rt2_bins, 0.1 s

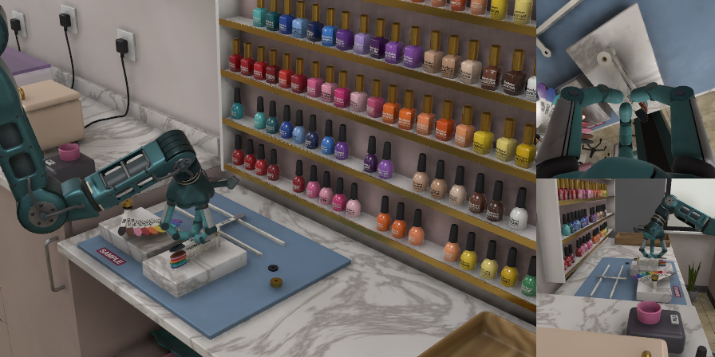R 404 -164 886, 0 0 -100, -93 -38 0, 12, tips 0 -13 137, 15 8 138, -12 7 136. Base. Camera -672 -1148 1709, 73 53 -43, 59 -81 -1

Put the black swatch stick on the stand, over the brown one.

0 128 128 127 128 128 128 239 128 128 128 128 128 128 128 128 128 128 128 128
